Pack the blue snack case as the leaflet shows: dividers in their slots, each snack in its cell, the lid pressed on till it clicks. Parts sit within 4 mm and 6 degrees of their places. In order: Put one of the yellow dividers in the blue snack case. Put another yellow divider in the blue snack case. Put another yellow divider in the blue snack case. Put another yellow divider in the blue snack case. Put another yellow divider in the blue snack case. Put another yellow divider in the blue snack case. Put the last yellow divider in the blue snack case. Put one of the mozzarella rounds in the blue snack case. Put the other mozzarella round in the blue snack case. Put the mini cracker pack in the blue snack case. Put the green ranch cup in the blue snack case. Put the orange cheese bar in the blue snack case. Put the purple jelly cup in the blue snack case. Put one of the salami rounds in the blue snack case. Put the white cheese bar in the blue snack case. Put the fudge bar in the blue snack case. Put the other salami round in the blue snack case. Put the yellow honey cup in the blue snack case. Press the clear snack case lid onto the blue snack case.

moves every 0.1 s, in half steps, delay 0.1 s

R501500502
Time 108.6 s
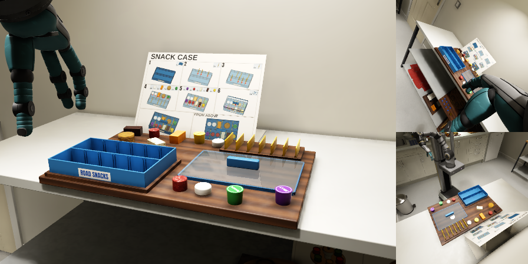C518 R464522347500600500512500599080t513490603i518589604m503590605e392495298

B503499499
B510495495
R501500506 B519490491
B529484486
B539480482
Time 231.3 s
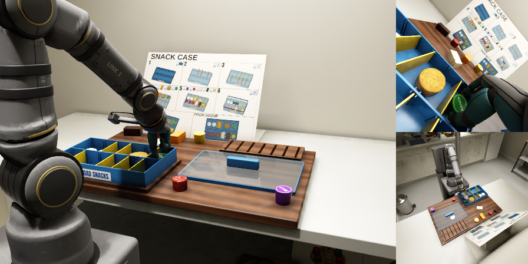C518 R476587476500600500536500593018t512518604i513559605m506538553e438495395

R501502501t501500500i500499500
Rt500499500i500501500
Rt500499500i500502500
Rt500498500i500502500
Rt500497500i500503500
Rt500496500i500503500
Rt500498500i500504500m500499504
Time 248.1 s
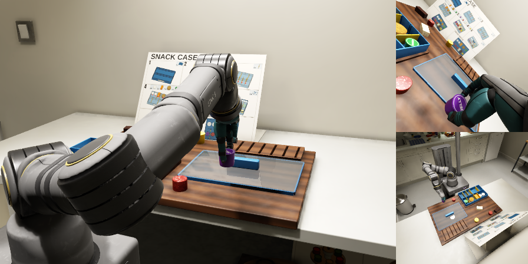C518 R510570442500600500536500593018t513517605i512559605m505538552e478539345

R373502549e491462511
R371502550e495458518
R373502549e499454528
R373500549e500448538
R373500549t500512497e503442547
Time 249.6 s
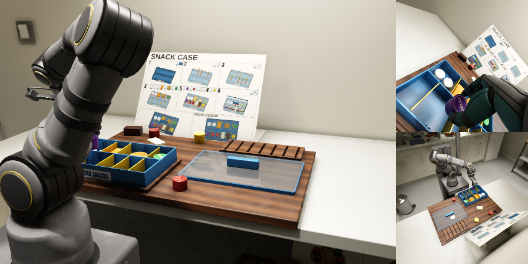C518 R430571472500600500536500593018t512518604i512559605m505538552e472504389

R411518534
R440522524
R469516513
hold
hold
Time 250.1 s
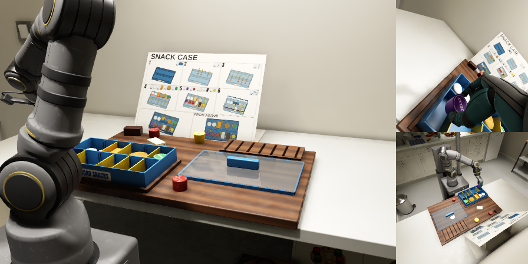C518 R417574477500600500536500593018t512518604i512559605m505538552e459498397

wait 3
R503500500
hold
R503500500
R503500500
hold
hold
R503516500
R501532501
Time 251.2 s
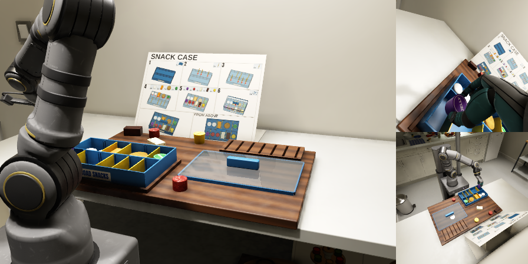C518 R417575477500600500536500593018t512518604i512559605m505538552e459499397

R501546501
R501550501
R501548501
R500542500
hold
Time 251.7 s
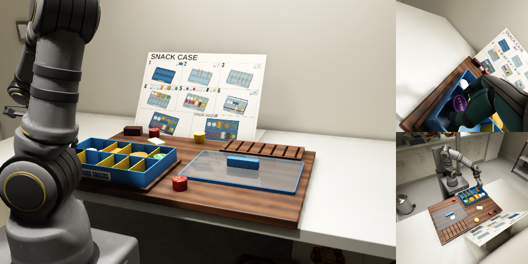C518 R417584477500600500536500593018t512518604i512559605m505538552e451497399

R503512500
hold
R501500501
hold
hold
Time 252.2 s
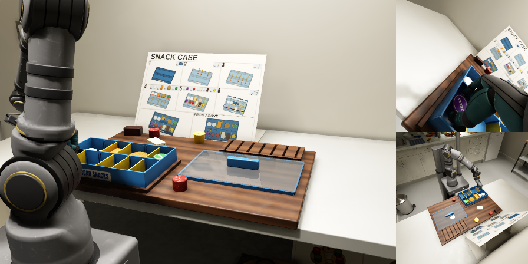C518 R417587477500600500536500593018t512518604i512559605m505538552e450496399

R501500501t500505499i501494499
R503502500t499500500i500499500
Rt500499500i500501500
Rt500499500i500502500
Rt500498500i500502500
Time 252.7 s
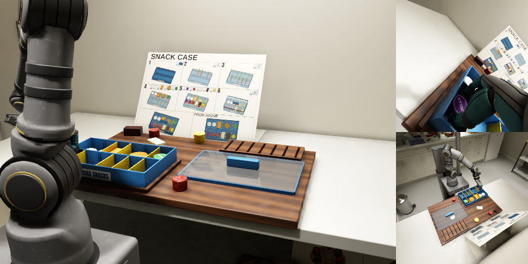C518 R417587477500600500536500593021t512516604i512561606m505538552e449496399

Rt500497500i500503500
Rt500496500i500504500
Rt501498500i500504500m500499504
Rm500498506
R501486501m500499507
R501458501m500500505
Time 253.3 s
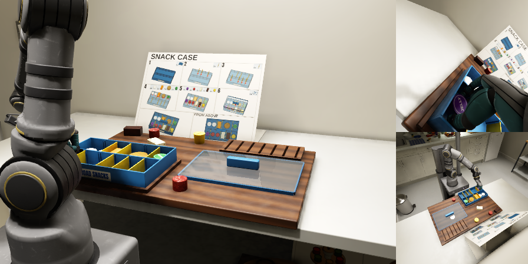C518 R417587477500600500536500593026t512513604i512565606m505536557e449496399

R508432512t500497500i500503500m500501504
R529424533e543510493
R548436559m500500502e516504499
R566458584
R574480598
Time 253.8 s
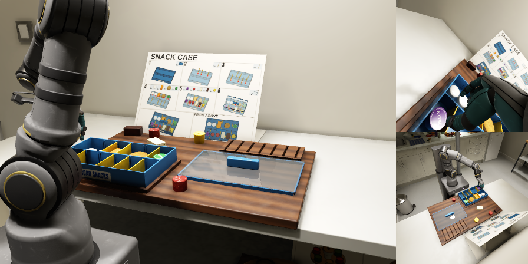C518 R423574485499600500536500593030t512510604i512568606m505537562e456498398

R579490604e456496541
R582492607e491510558
R586492608e538528575
R588498610e564544585
R588504610e567554588
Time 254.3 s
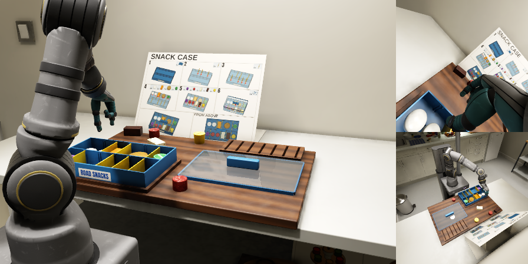C518 R440572507499600500536500593030t512510604i512568606m505536562e458501411

R586506608e560562587
R585506610e550566585
R585508607e539572582
R581516603e529574580
R571530590e518574571
